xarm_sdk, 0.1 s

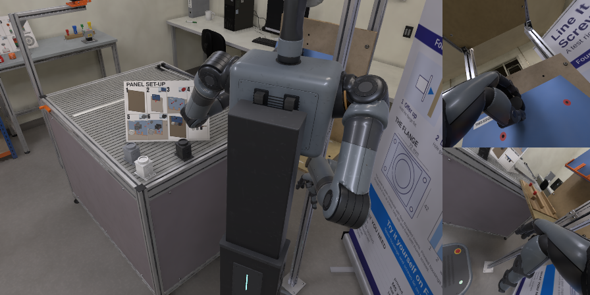R 200 -106 942, -1 -1 -100, 77 64 -2, 96, tips 17 -13 122, 29 106 123, 6 107 125, -18 107 121. L 645 93 1332, 70 -59 -40, -39 15 -91, 27, tips 17 -24 124, 25 -66 124, 6 -69 124, -14 -43 57. Base. Camera -827 -199 1854, 75 34 -57, 42 -91 0
right.set_servo_cartesian([200.0, -105.5, 941.7, -179.1, 0.1, 129.9])
right.set_gripper_position(850)
right.move_thumb(16.9, -12.7, 121.9)
right.move_index(29.1, 106.0, 123.5)
right.move_middle(5.6, 107.0, 124.6)
right.move_ring(-18.0, 106.8, 121.1)
left.set_servo_cartesian([645.2, 93.3, 1331.5, -113.8, -7.0, -126.6])
left.set_gripper_position(236)
left.move_thumb(17.2, -24.3, 123.7)
left.move_index(25.3, -66.1, 124.2)
left.move_middle(5.6, -68.9, 123.8)
left.move_ring(-13.6, -43.1, 56.6)
base.move(0.0, 0.0, 0.0)

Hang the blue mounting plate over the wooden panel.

right.set_servo_cartesian([199.1, -105.6, 941.8, -179.2, 0.1, 129.9])
left.set_servo_cartesian([644.0, 76.4, 1386.5, -105.0, -4.2, -127.0])
left.set_gripper_position(108)
left.move_thumb(21.9, -58.2, 110.8)
left.move_index(24.5, -52.2, 120.0)
left.move_middle(5.6, -56.9, 119.8)
left.move_ring(-13.5, -43.1, 56.7)
